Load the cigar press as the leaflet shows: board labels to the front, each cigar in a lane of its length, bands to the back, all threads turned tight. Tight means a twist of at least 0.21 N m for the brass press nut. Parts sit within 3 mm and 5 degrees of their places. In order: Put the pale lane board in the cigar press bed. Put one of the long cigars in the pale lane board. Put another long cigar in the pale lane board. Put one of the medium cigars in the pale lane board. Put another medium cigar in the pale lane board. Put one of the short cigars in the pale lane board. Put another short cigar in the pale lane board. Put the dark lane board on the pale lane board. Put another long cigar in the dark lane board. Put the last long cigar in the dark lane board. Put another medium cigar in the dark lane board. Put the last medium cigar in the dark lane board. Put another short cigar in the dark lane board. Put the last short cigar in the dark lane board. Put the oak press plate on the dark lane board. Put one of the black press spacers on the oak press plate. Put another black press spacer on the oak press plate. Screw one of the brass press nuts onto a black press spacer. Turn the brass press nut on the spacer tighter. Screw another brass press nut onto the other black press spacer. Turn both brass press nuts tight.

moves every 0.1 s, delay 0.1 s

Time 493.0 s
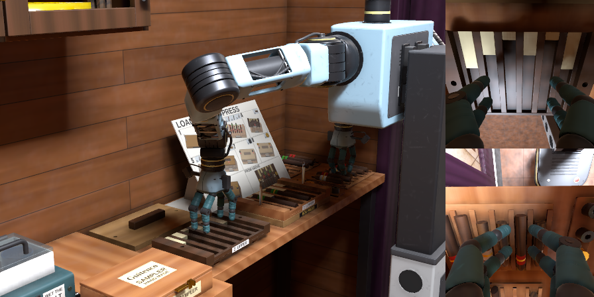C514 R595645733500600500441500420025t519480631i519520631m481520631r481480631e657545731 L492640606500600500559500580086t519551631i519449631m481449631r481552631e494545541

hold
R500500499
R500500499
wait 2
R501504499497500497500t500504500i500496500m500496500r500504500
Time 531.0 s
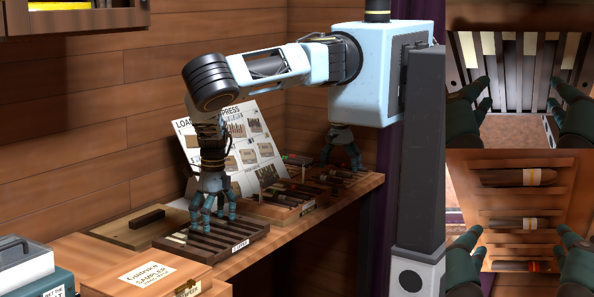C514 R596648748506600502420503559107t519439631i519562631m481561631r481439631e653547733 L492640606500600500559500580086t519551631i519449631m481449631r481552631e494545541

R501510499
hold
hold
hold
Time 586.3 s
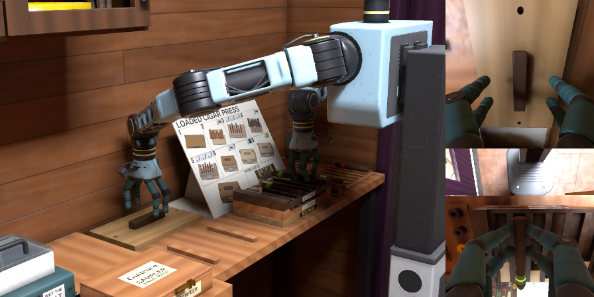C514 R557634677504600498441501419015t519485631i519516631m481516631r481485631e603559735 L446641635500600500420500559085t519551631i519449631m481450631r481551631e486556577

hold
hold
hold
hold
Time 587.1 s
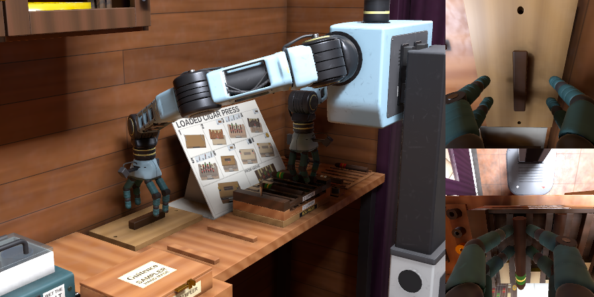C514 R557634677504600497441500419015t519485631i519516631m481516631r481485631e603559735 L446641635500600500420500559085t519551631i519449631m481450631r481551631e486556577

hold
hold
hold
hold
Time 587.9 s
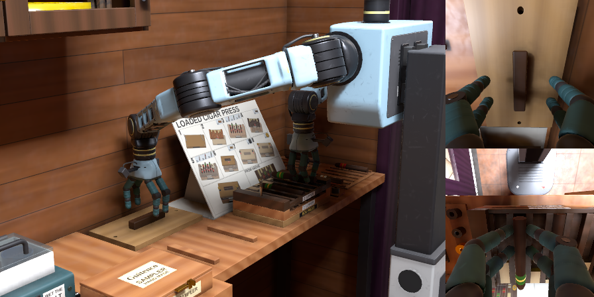C514 R557634677504600497441500419015t519485631i519516631m481516630r481485631e603559735 L446641635500600500420500559085t519551631i519449631m481450631r481551631e486556577

hold
hold
hold
hold
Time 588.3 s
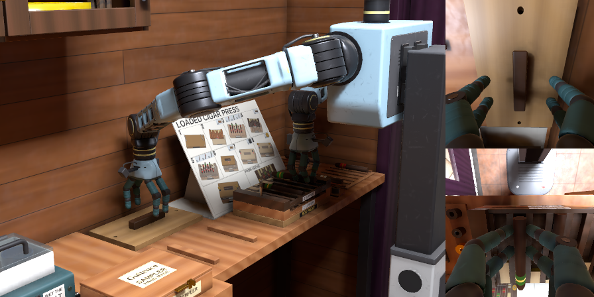C514 R557634677504600497441500419015t519485631i519516631m481516630r481485631e603559735 L446641635500600500420500559085t519551631i519449631m481450631r481551631e486556577

hold
hold
R501500500
R501504500
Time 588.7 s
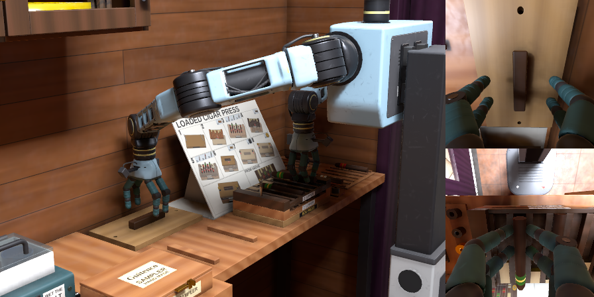C514 R557634677504600497441500419015t519485631i519516631m481516630r481485631e603559735 L446641635500600500420500559085t519551631i519449631m481450631r481551631e486556577

R501507500500501500500
R501510500
R501509500
R501506500
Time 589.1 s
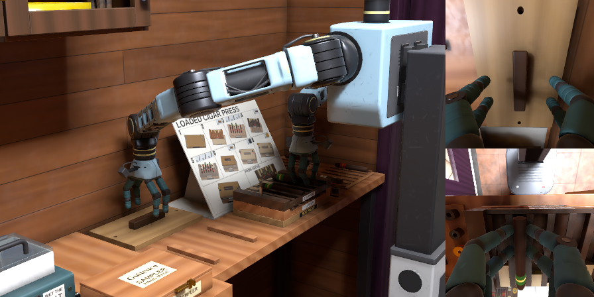C514 R557637678504600497440500420015t519485631i519516631m481516630r481485631e603560734 L446641635500600500420500559085t519551631i519449631m481450631r481551631e486556577

hold
hold
hold
hold
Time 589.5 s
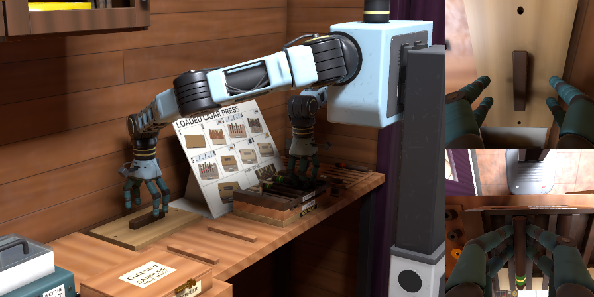C514 R557638678504600497440500420015t519485631i519516631m481516630r481485631e603561734 L446641635500600500420500559085t519551631i519449631m481450631r481551631e486556577

hold
Rt500503499i500494498m500495498r500504498
Rt500501500i500498500m500498500r500501500
Rt500499500i500501500m500501500r500499500
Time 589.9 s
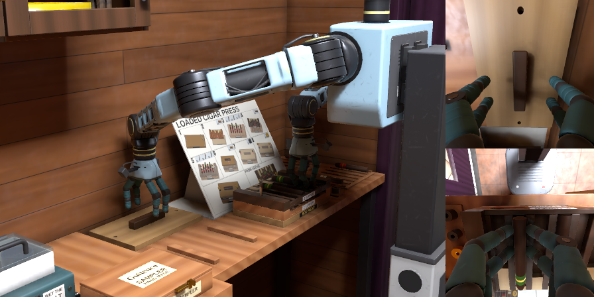C514 R557638678504600497440500420016t519484631i519516631m481516630r481484631e603561734 L446641635500600500420500559085t519551631i519449631m481450631r481551631e486556577

Rt500497500i500503500m500503500r500497500
Rt500497500i500503500m500503500r500497500
hold
Rt500498500m500501500r500498500
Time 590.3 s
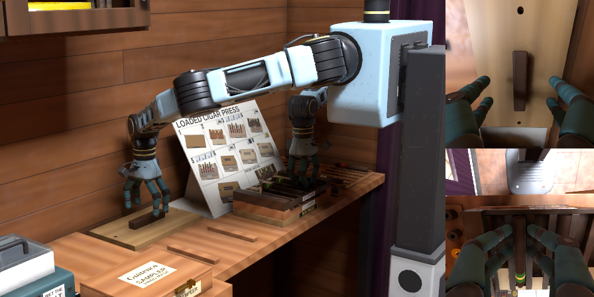C514 R557638678504600497440500420022t519481631i519519631m481519630r481481631e603561734 L446641635500600500420500559085t519551631i519449631m481450631r481551631e486556577

Ri500501500
Ri500501500m500501500
Ri500501500r500499500
R501498499
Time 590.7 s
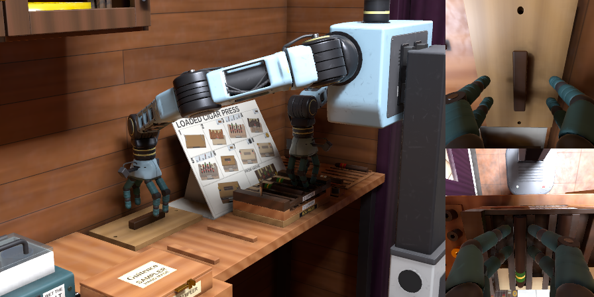C514 R557638678504600497440500420024t519480631i519520631m481520631r481480631e603561734 L446641635500600500420500559085t519551631i519449631m481450631r481551631e486556577

R501491499
R503484501
R510483511501500500500
R519487523
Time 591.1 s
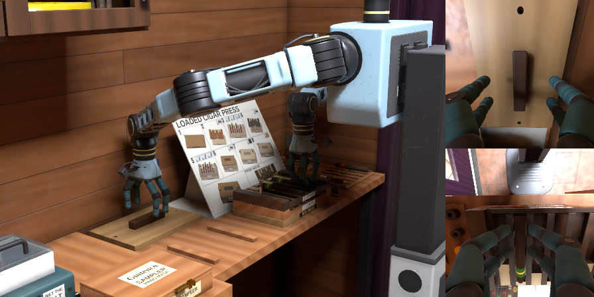C514 R558634678504600498440500420024t519480631i519520631m481520631r481480631e604559735 L446641635500600500420500559085t519551631i519449631m481450631r481551631e486556577

R530493540502500500500
R538497553503500499500
R542500562503500499500
R543502566503500499500
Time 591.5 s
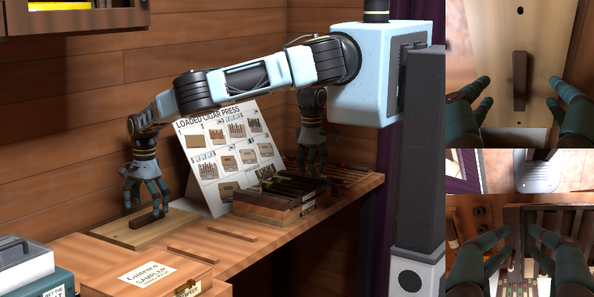C514 R568632694504600500440502420024t519480631i519520631m481520631r481480631e623553739 L446641636500600500420500559085t519551631i519449631m481450631r481551631e486556577

R546505564503500499500
R550507562503500499500
R552509560503500499500
R552509561503500499500
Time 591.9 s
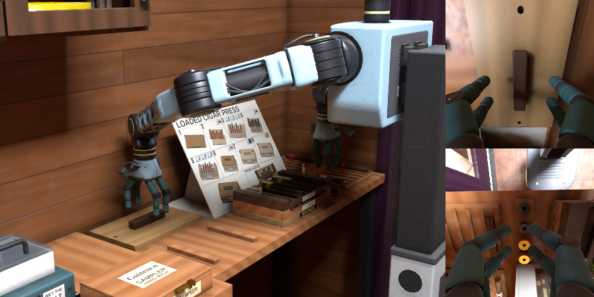C514 R583634715504600502440504420024t519480631i519520631m481520631r481480631e647547735 L447641636500600500420500559085t519551631i519449631m481450631r481551631e486556577

R551510562503500499500
R549510563503500499500
R547510564503500499500
R546509563503500499500
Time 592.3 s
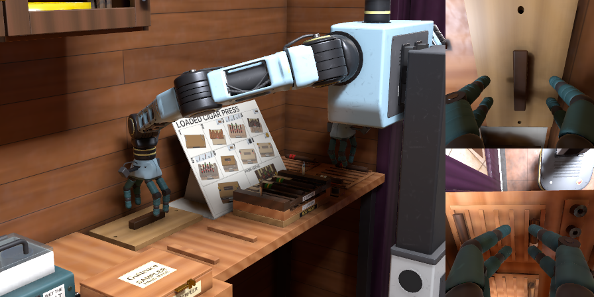C514 R599638736505600504440506420024t519480631i519520631m481520631r481480631e661542728 L447641636500600500420500559085t519551631i519449631m481450631r481551631e486556577

R545510561503500499500e514496489
R542511555e509500493 Le500498502
R533514544
R523515531502500500500
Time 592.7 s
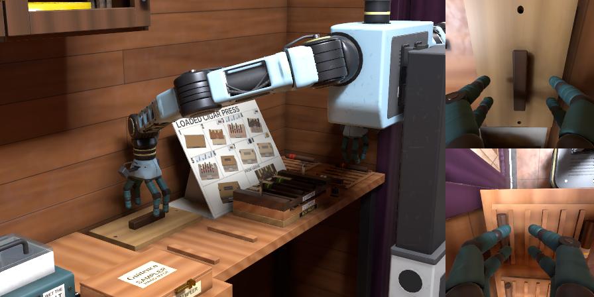C514 R612642756505600506440508420024t519480631i519520631m481520631r481480631e665541725 L447641636500600500420500559085t519551631i519449631m481450631r481551631e486556577

R513513517
hold
hold
hold
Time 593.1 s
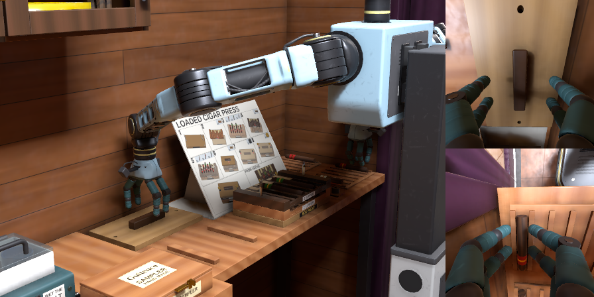C514 R615645760505600507441509420024t519480631i519520631m481520631r481480631e664542726 L447641636500600500420500559085t519551631i519449631m481450631r481551631e486556577

hold
hold
hold
hold
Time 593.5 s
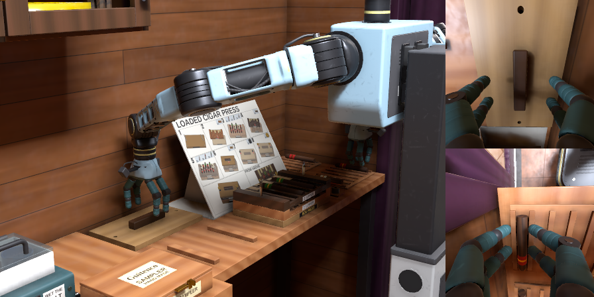C514 R615645760505600508440509420024t519480631i519520631m481520631r481480631e664542726 L447641636500600500420500559085t519551631i519449631m481450631r481551631e486556577

R499499498
hold
R500499498
hold
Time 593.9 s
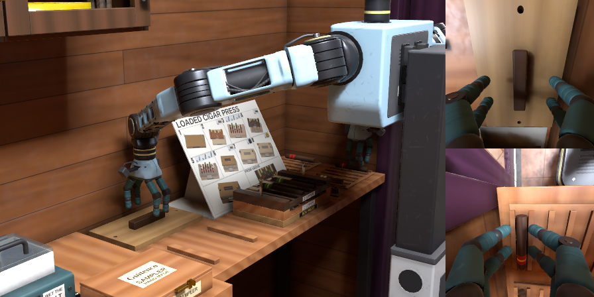C514 R615645760505600508440509420024t519480631i519520631m481520631r481480631e664542726 L447641636500600500420500559085t519551631i519449631m481450631r481551631e486556577

hold
hold
hold
hold
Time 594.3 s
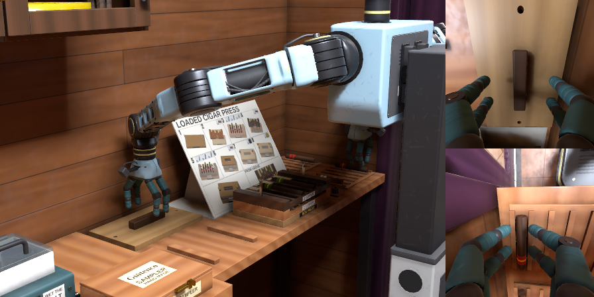C514 R615645760505600508440509420024t519480631i519520631m481520631r481480631e664542726 L447641636500600500420500559085t519551631i519449631m481450631r481551631e486556577

hold
hold
hold
hold
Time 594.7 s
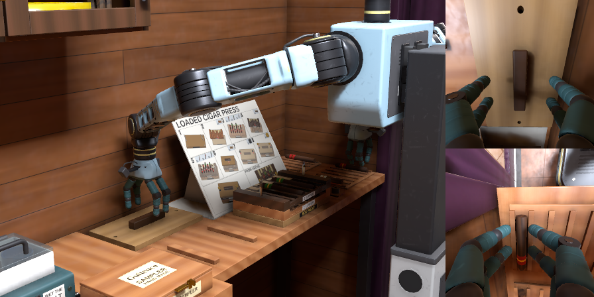C514 R615645760505600508440509420024t519480631i519520631m481520631r481480631e664542726 L447641636500600500420500559085t519551631i519449631m481450631r481551631e486556577

hold
hold
hold
hold
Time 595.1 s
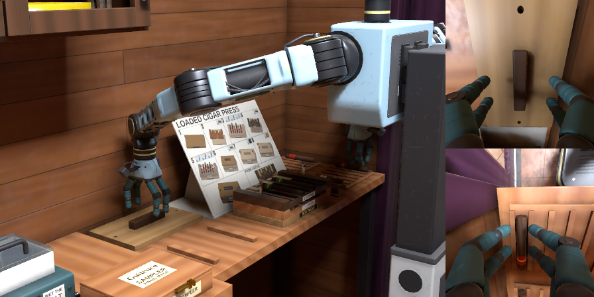C514 R615645760505600508440509420024t519480631i519520631m481520631r481480631e664542726 L447641636500600500420500559085t519551631i519449631m481450631r481551631e486556577

hold
hold
hold
hold
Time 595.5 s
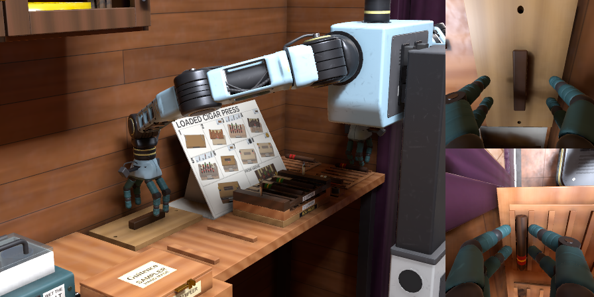C514 R615645760505600508440509420024t519480631i519520631m481520631r481480631e664542726 L447641636500600500420500559085t519551631i519449631m481450631r481551631e486556577

hold
R499504499498500496500t500503500i500496500m500498500r500503500
R498510499495500493500t500504500m500496500r500505500
R498514499i500496500r500504500
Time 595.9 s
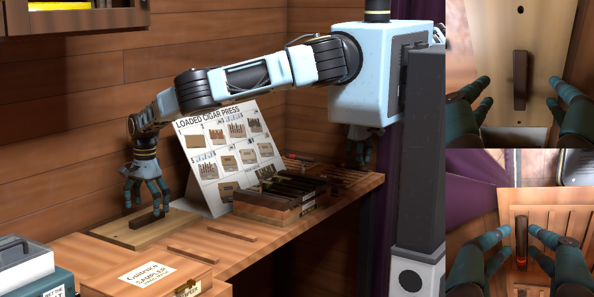C514 R615646760509599506441510420020t519482631i519518631m481519631r481482631e661542728 L447641636500600500420500559085t519551631i519449631m481450631r481551631e486556577

R500514498497500496500m500499500
R507509494t500503499i500495499m500497499r500504499
R515504488t500501500i500498500m500499500r500502500
R524501481i500501500m500499501r500500501
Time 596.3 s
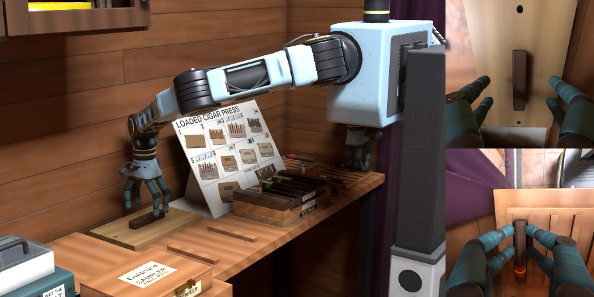C514 R616650759512599503441510420013t519485630i519514631m481516630r481485631e659543729 L446641636500600499420500559085t519551631i519449631m481450631r481551631e486556577

R531500476r500499500
R533500474
R530501477
R521501484
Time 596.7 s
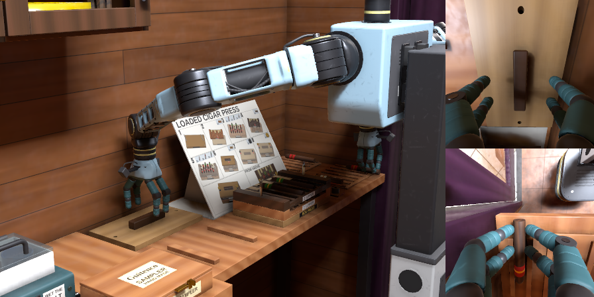C514 R626650752512599503441510420015t519485631i519516631m481515631r481483631e666540724 L447641636500600500420500559085t519551631i519449631m481450631r481551631e486556577

R511501491m500501501r500501500
hold
hold
hold
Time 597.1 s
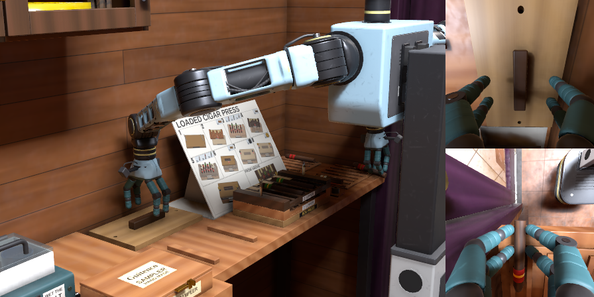C514 R629650750512599503441510420016t519485631i519516631m481516632r481483631e668540723 L447641636500600500420500559085t519551631i519449631m481450631r481551631e486556577

Rr500502500
hold
Rm500499499
hold
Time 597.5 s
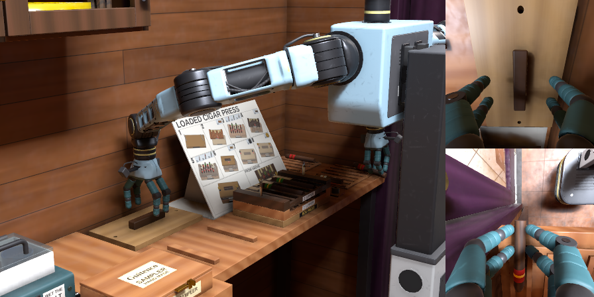C514 R629650750512599503441510420016t519485631i519516631m481516632r481484631e668540723 L447641636500600500420500559085t519551631i519449631m481450631r481551631e486556577

hold
hold
hold
Rr500502499
